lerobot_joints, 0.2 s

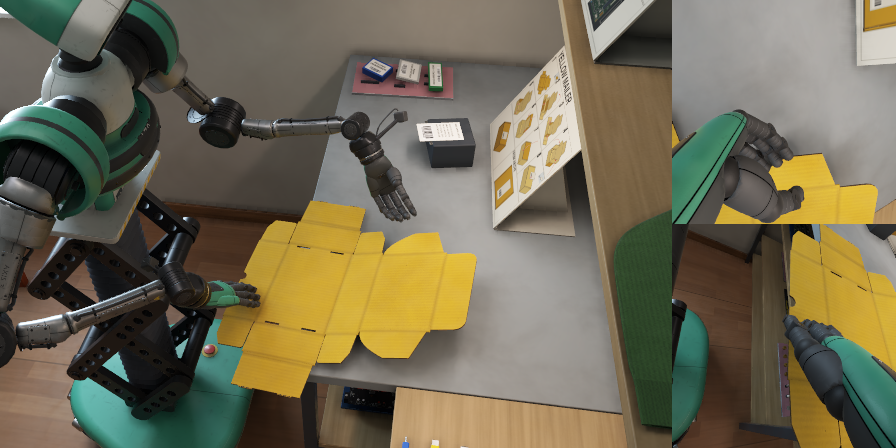R joints -24 47 -17 132 41 -59 -24, 245 -153 798, -6 -10 -99, 49 86 -12, 31, tips 55 104 74, 27 143 97, 4 155 98, -17 144 99, -39 121 88. L joints 28 13 -10 82 35 -67 121, 631 138 907, 57 -78 -26, -13 -40 91, 29, tips 15 -24 125, 21 -68 125, 4 -68 125, -13 -68 122, -27 -68 109. Torso joints 322. Base. Camera 646 -1051 2000, -11 71 -70, 99 14 -1
{"right_j1.pos": -23.7, "right_j2.pos": 46.5, "right_j3.pos": -17.0, "right_j4.pos": 132.0, "right_j5.pos": 41.4, "right_j6.pos": -59.3, "right_j7.pos": -24.3, "right_grip.pos": 32, "right_thumb_x.pos": 55.3, "right_thumb_y.pos": 103.7, "right_thumb_z.pos": 74.4, "right_index_x.pos": 26.6, "right_index_y.pos": 143.2, "right_index_z.pos": 97.1, "right_middle_x.pos": 4.2, "right_middle_y.pos": 155.3, "right_middle_z.pos": 98.1, "right_ring_x.pos": -16.9, "right_ring_y.pos": 144.2, "right_ring_z.pos": 98.7, "right_little_x.pos": -39.2, "right_little_y.pos": 120.9, "right_little_z.pos": 87.9, "left_j1.pos": 27.7, "left_j2.pos": 12.6, "left_j3.pos": -10.3, "left_j4.pos": 81.6, "left_j5.pos": 35.1, "left_j6.pos": -67.4, "left_j7.pos": 121.0, "left_grip.pos": 30, "left_thumb_x.pos": 15.4, "left_thumb_y.pos": -23.9, "left_thumb_z.pos": 124.5, "left_index_x.pos": 21.0, "left_index_y.pos": -67.9, "left_index_z.pos": 125.4, "left_middle_x.pos": 4.1, "left_middle_y.pos": -68.2, "left_middle_z.pos": 125.3, "left_ring_x.pos": -12.5, "left_ring_y.pos": -68.5, "left_ring_z.pos": 121.7, "left_little_x.pos": -27.3, "left_little_y.pos": -68.4, "left_little_z.pos": 109.0, "t1.pos": 321.6, "forward.pos": 0.0, "left.pos": 0.0, "turn_left.pos": 0.0}

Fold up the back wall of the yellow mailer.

{"right_j1.pos": -21.3, "right_j2.pos": 47.3, "right_j3.pos": -16.3, "right_j4.pos": 134.3, "right_j5.pos": 42.4, "right_j6.pos": -63.8, "right_j7.pos": -21.9, "right_grip.pos": 31, "right_thumb_x.pos": 55.3, "right_thumb_y.pos": 103.7, "right_thumb_z.pos": 74.3, "right_index_x.pos": 26.6, "right_index_y.pos": 143.2, "right_index_z.pos": 97.1, "right_middle_x.pos": 3.9, "right_middle_y.pos": 152.6, "right_middle_z.pos": 102.0, "right_ring_x.pos": -17.6, "right_ring_y.pos": 143.7, "right_ring_z.pos": 99.2, "right_little_x.pos": -39.4, "right_little_y.pos": 121.4, "right_little_z.pos": 86.9, "left_j1.pos": 27.7, "left_j2.pos": 12.6, "left_j3.pos": -10.2, "left_j4.pos": 81.6, "left_j5.pos": 35.2, "left_j6.pos": -67.3, "left_j7.pos": 120.9, "left_grip.pos": 21, "left_thumb_x.pos": 15.4, "left_thumb_y.pos": -28.9, "left_thumb_z.pos": 124.5, "left_index_x.pos": 21.0, "left_index_y.pos": -62.9, "left_index_z.pos": 125.3, "left_middle_x.pos": 4.1, "left_middle_y.pos": -63.2, "left_middle_z.pos": 125.3, "left_ring_x.pos": -12.5, "left_ring_y.pos": -63.5, "left_ring_z.pos": 121.7, "left_little_x.pos": -27.3, "left_little_y.pos": -63.4, "left_little_z.pos": 109.0, "t1.pos": 321.6, "forward.pos": 0.1, "left.pos": -0.1, "turn_left.pos": 0.0}
